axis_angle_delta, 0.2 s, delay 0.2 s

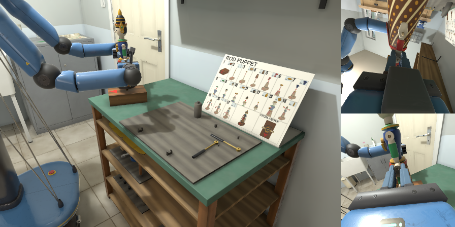R 585 -78 228, 7 100 0, 100 -7 -3, 16. L 594 57 228, -8 -100 0, 100 -8 1, 16. Base. Camera 396 -1205 520, 31 83 -45, 94 -35 0

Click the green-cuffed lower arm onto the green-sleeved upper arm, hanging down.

right position: 0.0 0.0 0.0; rotation: 0.71 0.27 0.65 0.1; gripper: 3.2
left position: 0.1 0.0 0.0; gripper: 2.9
base: 0.0 0.0 0.0
